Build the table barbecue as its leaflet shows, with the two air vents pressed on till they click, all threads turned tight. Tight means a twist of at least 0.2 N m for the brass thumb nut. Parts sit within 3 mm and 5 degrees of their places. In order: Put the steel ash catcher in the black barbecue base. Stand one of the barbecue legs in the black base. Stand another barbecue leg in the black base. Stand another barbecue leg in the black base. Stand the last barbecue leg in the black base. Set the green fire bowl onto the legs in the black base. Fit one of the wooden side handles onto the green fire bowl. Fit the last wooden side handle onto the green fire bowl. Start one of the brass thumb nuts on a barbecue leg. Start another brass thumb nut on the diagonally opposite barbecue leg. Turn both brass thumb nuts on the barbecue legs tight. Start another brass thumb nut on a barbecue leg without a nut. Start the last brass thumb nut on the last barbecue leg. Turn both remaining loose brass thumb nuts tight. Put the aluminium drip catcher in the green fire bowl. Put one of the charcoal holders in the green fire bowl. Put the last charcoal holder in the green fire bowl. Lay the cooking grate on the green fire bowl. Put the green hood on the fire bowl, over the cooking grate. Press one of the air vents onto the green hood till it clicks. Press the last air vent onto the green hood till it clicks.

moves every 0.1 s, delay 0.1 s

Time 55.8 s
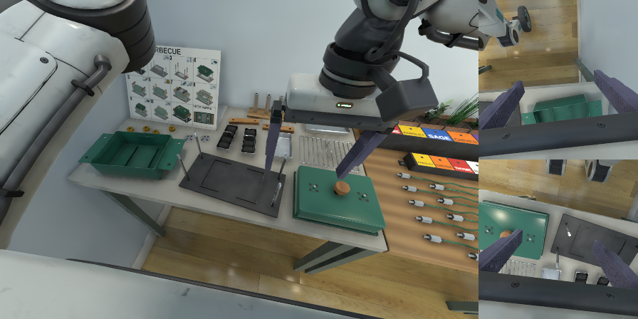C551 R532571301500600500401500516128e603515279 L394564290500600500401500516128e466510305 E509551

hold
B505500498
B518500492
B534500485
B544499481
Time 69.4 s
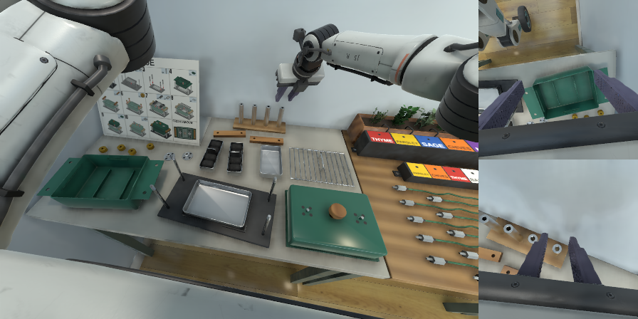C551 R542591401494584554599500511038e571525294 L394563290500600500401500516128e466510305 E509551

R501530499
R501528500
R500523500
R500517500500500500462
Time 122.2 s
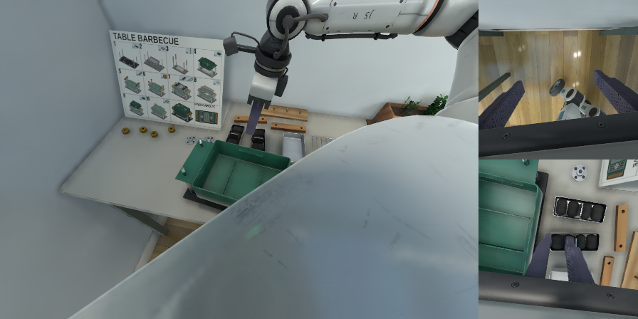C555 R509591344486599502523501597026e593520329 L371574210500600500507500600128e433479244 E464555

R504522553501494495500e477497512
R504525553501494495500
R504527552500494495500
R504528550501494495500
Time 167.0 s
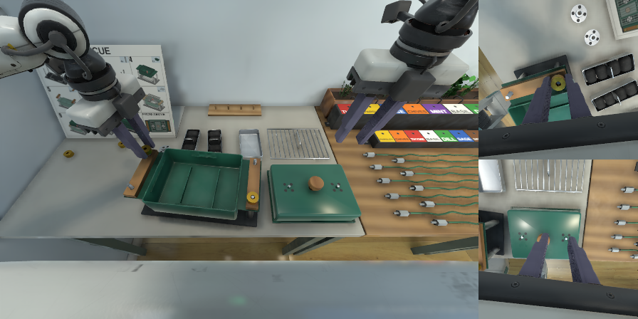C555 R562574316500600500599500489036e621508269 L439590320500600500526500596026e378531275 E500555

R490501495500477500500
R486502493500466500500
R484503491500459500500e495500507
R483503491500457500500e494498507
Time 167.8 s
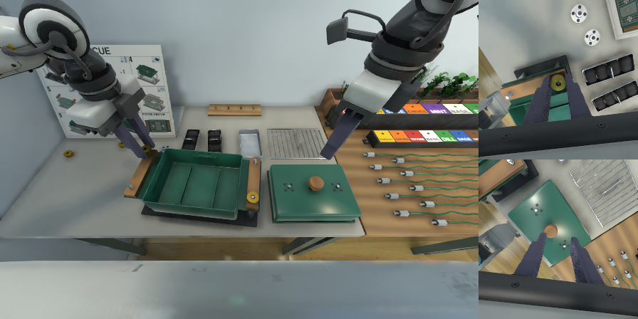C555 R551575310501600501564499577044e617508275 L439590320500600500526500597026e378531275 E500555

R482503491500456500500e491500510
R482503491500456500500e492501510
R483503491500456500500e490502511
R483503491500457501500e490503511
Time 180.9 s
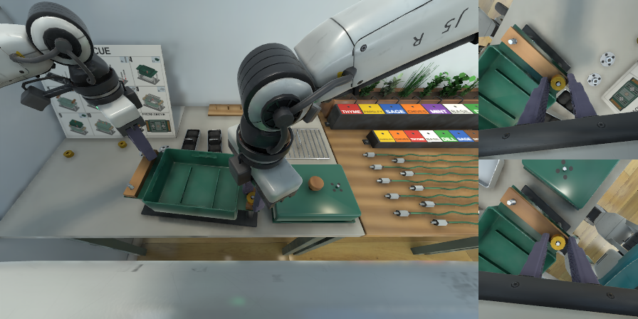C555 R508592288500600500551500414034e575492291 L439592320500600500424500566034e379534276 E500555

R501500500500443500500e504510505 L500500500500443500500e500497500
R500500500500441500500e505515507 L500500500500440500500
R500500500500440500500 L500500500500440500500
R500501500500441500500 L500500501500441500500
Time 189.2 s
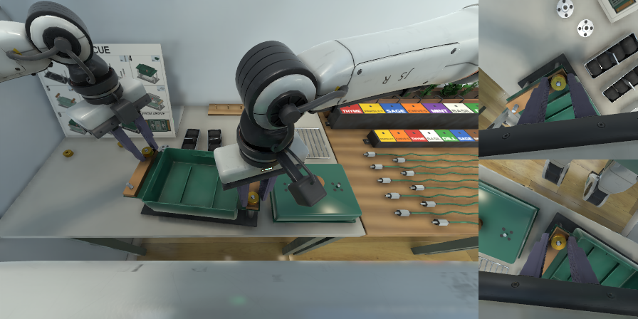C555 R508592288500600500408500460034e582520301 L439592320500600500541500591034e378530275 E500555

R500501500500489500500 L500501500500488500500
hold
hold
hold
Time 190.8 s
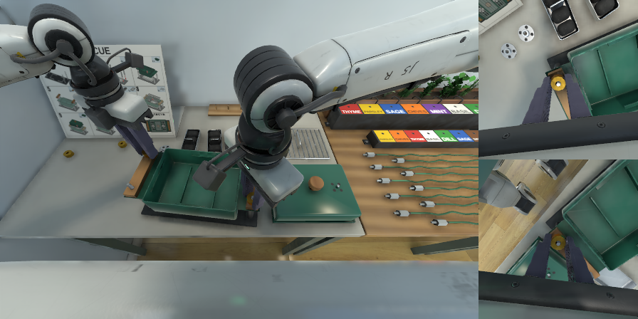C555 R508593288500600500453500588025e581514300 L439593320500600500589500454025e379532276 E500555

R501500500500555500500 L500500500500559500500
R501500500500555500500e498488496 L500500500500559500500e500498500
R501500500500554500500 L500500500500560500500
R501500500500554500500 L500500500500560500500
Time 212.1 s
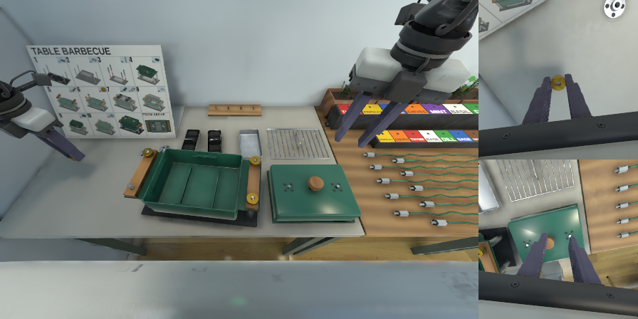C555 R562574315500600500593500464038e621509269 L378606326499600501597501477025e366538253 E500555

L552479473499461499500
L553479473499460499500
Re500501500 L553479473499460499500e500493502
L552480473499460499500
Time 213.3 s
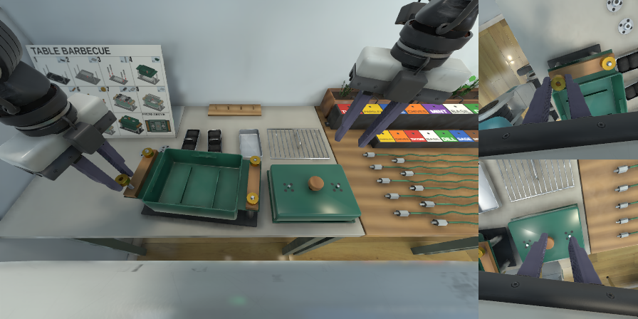C555 R562574315500600500593500464038e621509269 L436585295499600500527500596025e370531262 E500555

hold
L500504501
L500509501499500499500
L500511501
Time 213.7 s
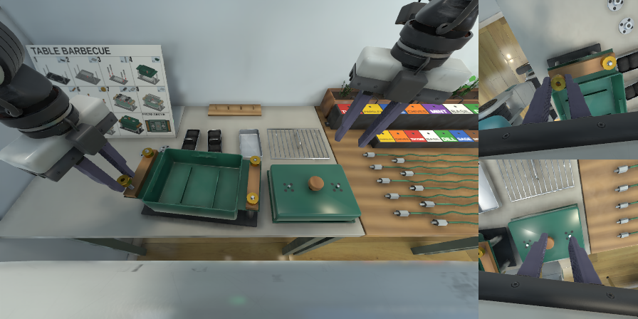C555 R562574316500600500593500464038e621509269 L436587295500600500526500596025e370532262 E500555

L500510501
L500506500501500500500
hold
hold
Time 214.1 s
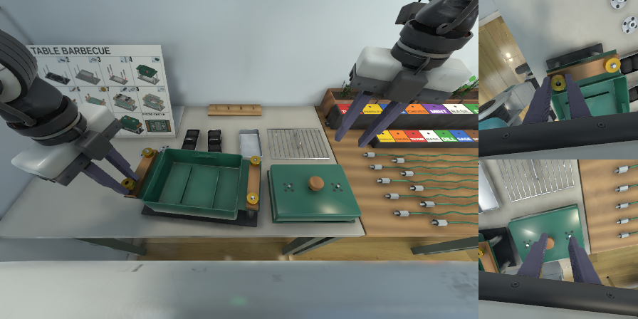C555 R562574315500600500593500464038e621509269 L436590295501600500526500597025e370533261 E500555

hold
R495501500500489500506
R490501500500476500500
R486502500500466500500
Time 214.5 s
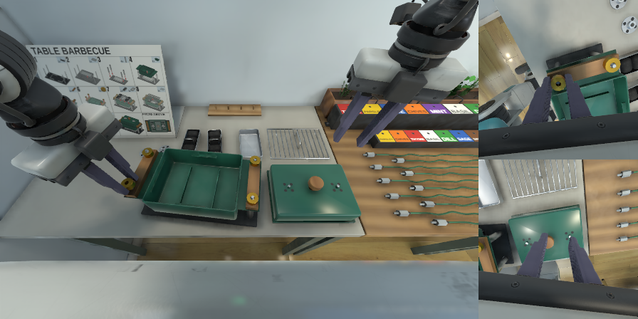C555 R561574316500600500597500475038e621509270 L436590295501600500526500597025e369533261 E500555

R485503499500460500500
R484502499500457500500e492499510
R483502499500457500500e491498510
R483502499500457500500e491500511 Le500496500
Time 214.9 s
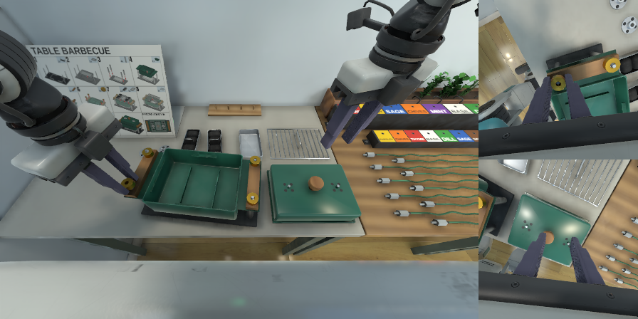C555 R554575315501600500594500535044e618510274 L436590295501600500526500597025e370533261 E500555

R483503499500457500500e492502511
R483503499500457501500e491503511
R483503499500456501500e490503511
R484503499500456500500
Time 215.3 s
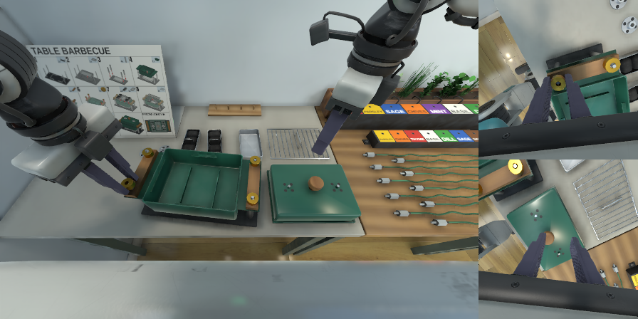C555 R547577315500600500553500585044e614510279 L436590295501600500526500597025e370532261 E500555

R484503499500457500500
R483503499500457500500
R483503499500457500500
R483503499500457500500e488503511
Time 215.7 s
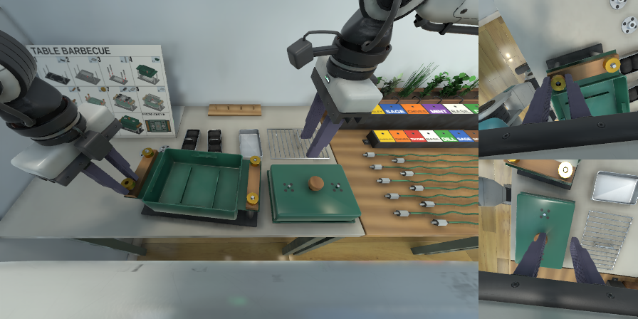C555 R539578314501600500490500599044e609512285 L436590295501600500526500597025e369532261 E500555

R483503499500457500500e488502510
R483503500500457501500e488503510
R483504499500457500500e489505510
R484504499500457500500e487505510
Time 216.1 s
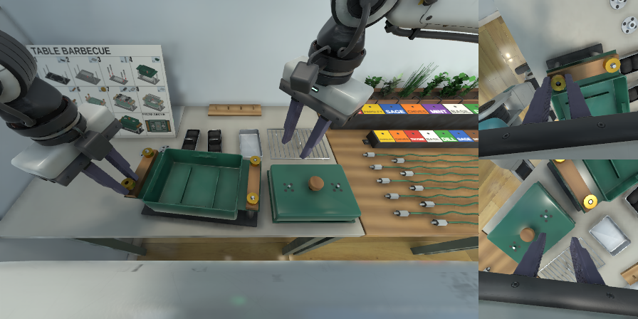C555 R532579314500600500431500573044e604514289 L436590295501600500526500597025e370532261 E500555

R483503499500456500500e487505510
R483503499500456500500e486505510
R483504499500457500500e485506510
R484505499500457500500e486507509
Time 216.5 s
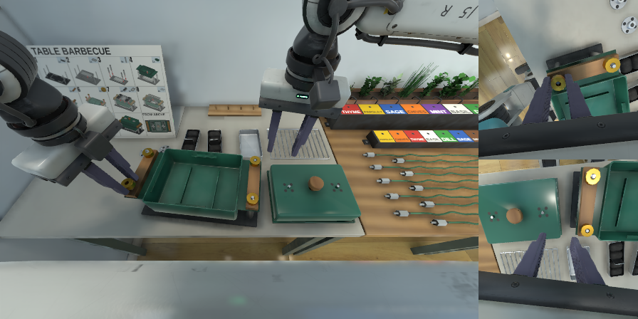C555 R524581314500600500401500515044e598516294 L436590295501600500526500597025e370532261 E500555

R484504499500457500500e487506508
R483504499500457500500e487506508
R483505500500457500500e485506508
R484506500500457500500e487506507
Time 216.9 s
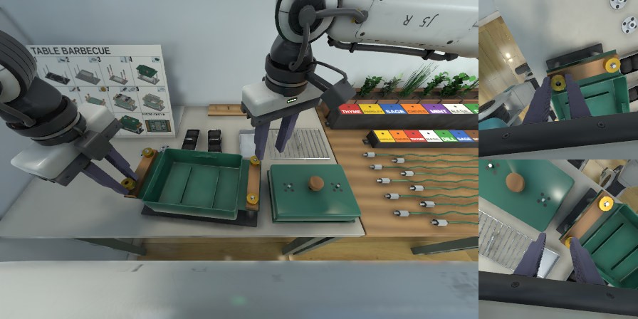C555 R517583313500600500413500452044e591519298 L436590295501600500526500597025e370532261 E500555

R484507499500459500500
R487508499500466500500
R491511499500475500500
R495514500500487501500
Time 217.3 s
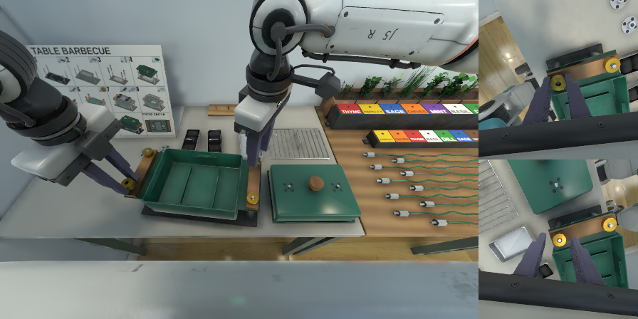C555 R511586313501600500452500412044e585522301 L436590295501600500526500597025e370532261 E500555

R498517500
R500511500
hold
hold
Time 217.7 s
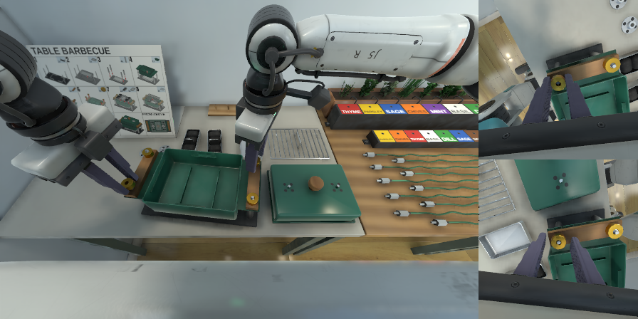C555 R510591313500600500458500409044e584525302 L436590295501600500526500597025e369532261 E500555

R501500499 L500504500
R501501499500500500477 L500507500
hold
R501500500
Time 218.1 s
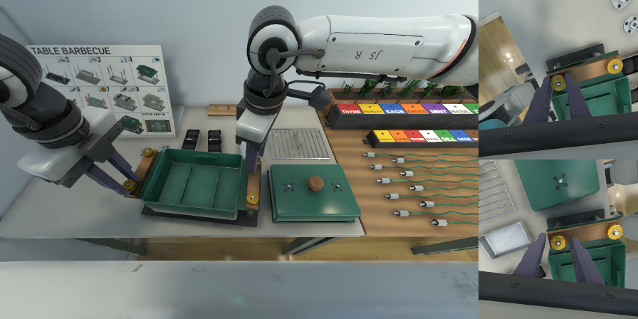C555 R510592313500600500458500409044e585525301 L436592295501600500526500597025e369533261 E500555

hold
hold
hold
R500500500500504500494 L500501501500504500500
R500500500500524500500 L500501501500523500500
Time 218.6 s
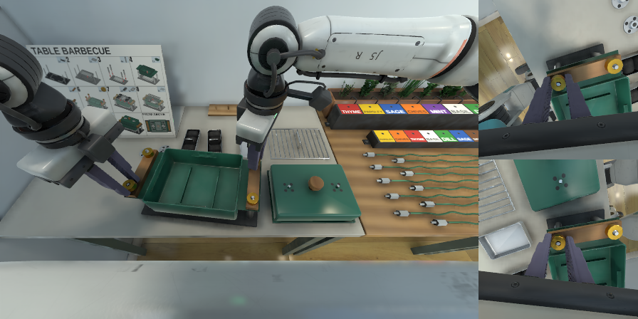C555 R510592313500600500458500409026e585525301 L436592295501600500526500597025e370533261 E500555

R500500500500546499500 L501501501500543500500
R500500500500556499500e500491499 L501501501500553500500
R500500500500558500500 L501501501500555499500
R500500500500558500500 L501501500500556500500
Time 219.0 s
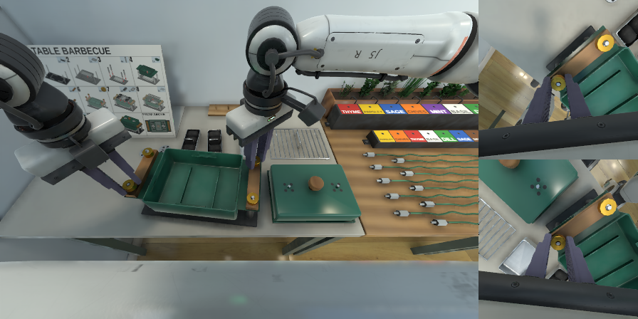C555 R510592313500600500415500447026e584523301 L436592295500600499572500570025e370534262 E500555

R501500500500559500500 L501501500500556500500e500498500
R501500501500559500500 L501501500500556499500
R501500501500558500500 L500501500500555499500
R501500501500558500500 L500501500500555500500
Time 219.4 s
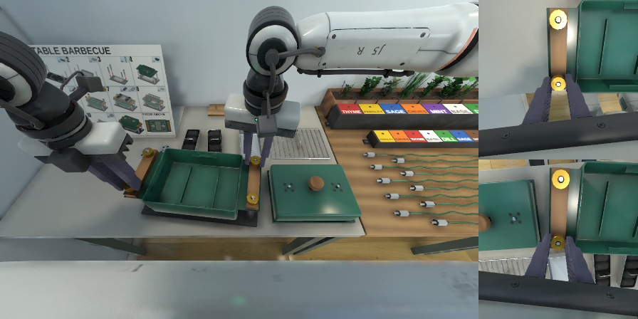C555 R510592313500600500405500532026e584521301 L436592295500600499600500493025e370533262 E500555

R501500500500559500500e501491498 L500501500500555500500
R502500500500559500500 L500501500500555500500
R502500500500558499500 L500501500500555500500
R502500500500558499500 L500501500500555500500
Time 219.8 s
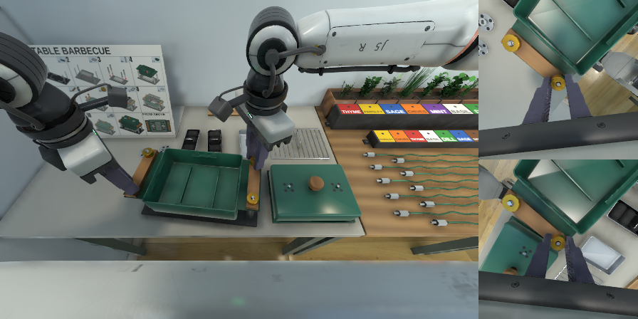C555 R510592313500600500464500593026e584518300 L437592295499600500562500422025e370534262 E500555

R502500500500558499500e499490498 L500501500500555500500e499499499
R502500500500558500500 L500501500500555500500
R502500499500559500500 L500501500500555500500
R502500499499559499500 L500501500500554500500
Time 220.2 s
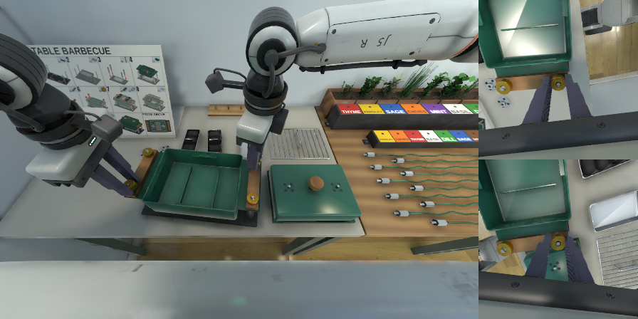C555 R510592313500600501549500587026e584515300 L437592295499600500484500401025e370535262 E500555

R501500499499558499500e497489498 L500501500500554500500
R500500500500558500500 L500501501500555500500
R501500501500558500500 L500501501500555500500
R501500501500558500500 L500501501500555500500e499498499
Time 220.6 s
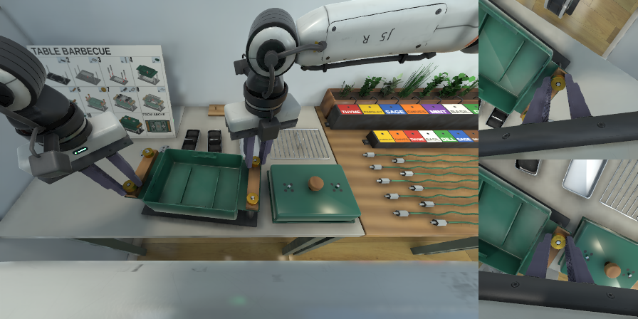C555 R510592312500600500598500518025e583511299 L437592295500600501417500445025e370536262 E500555

R501500501500559500500 L500501501500555500500
R501500501500559499500e495486496 L500501501500555500500
R502500501500558499500 L500501501500555500500
R502500501500558500500 L500501501500555500500
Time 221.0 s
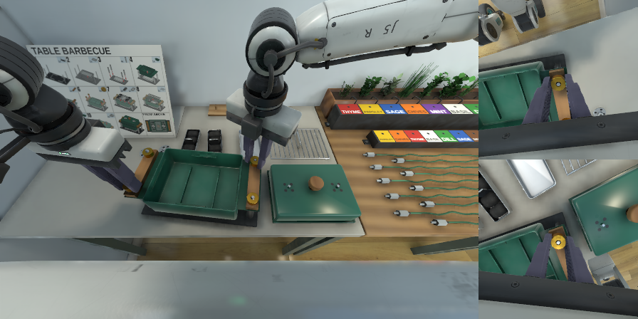C555 R510592313500600500576500435025e582507298 L436592295500600501403500524025e370535261 E500555

R502500500500555500510 L500501501500551500510
R502500500500534499509 L500501501500532500509
R502500500500512499500
hold
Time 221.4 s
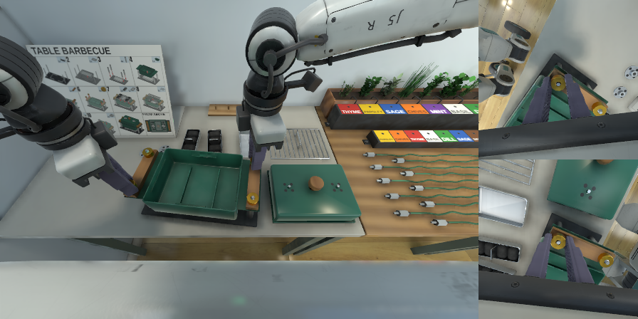C555 R510592313500600500514500401026e580502296 L436592295500600500440500580025e370536261 E500555

R500500500500496500500 L500501500500496500500
R500500500500475500500 L500499500500475500500
R500500500500452500500 L500498500499452500500e501496502
R500500500500442500500 L501499500499443500500
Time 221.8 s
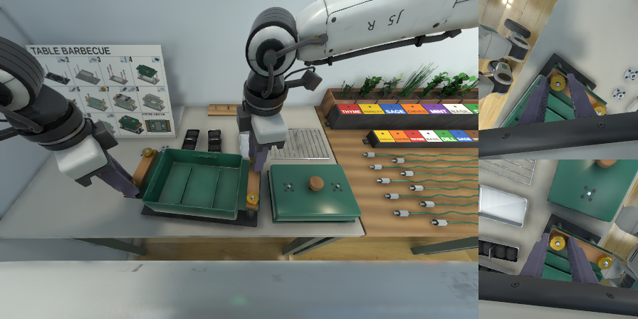C555 R510592313500600500528500404034e581503296 L436592295500600500429500571034e370536261 E500555

R500500500500441500500e502509503 L500500500500441500500
R500500500500441500500 L500500500500440500500
R500500500500441500500 L500500500500440500500
R500500500500440500500 L500500500500441500500
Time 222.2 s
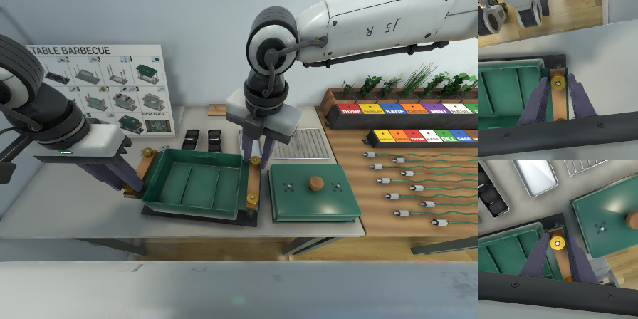C555 R510592313500600500592500460034e582508298 L436592295500600500400500490034e370535262 E500555

R500500501500440500500 L500500500500441500500e500496501
R500500500500441500500 L500500500500441500500
R500500500500441500500 L500500500500441500500
R500501500500441500500e501508502 L500500500500440500500
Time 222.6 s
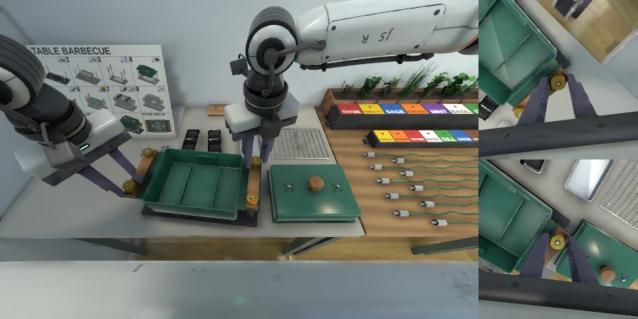C555 R510592313500600500588500547034e583513299 L436592295500600500445500416034e370535262 E500555

R500500500500441500500 L500500500500440500500
R500500500500440500500 L500500500500441500500
R500500500500440500500 L500500500500441500500
R499500500500441500500e501505501 L500500501500440500500e499496499
